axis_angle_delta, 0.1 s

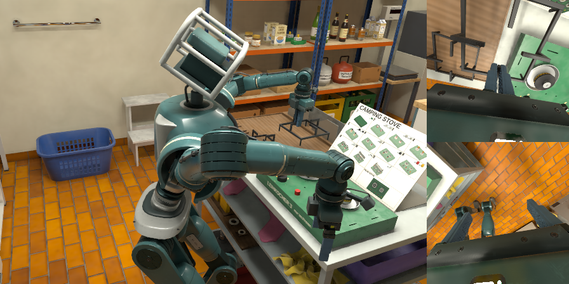R 389 -304 1036, 0 0 -100, 0 -100 0, 110. L 403 463 1015, 0 1 -100, 54 -84 -1, 6. Base. Camera 180 -1059 1662, -8 89 -45, 99 11 4

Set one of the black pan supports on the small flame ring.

right position: 0.0 0.0 0.0
left position: 1.6 -5.4 0.1; rotation: -0.56 -0.60 -0.57 0.8; gripper: 0.0
